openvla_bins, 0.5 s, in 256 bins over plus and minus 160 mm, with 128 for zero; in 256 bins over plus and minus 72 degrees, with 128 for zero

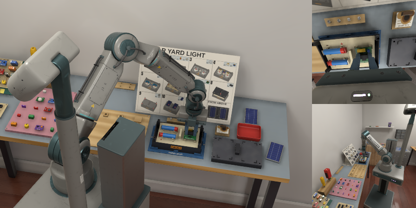R 142 114 1914, -4 73 69, 98 15 -10, 23. Base. Camera 1453, 3 -73 -69

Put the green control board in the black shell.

128 133 133 128 128 128 35 128 128 128
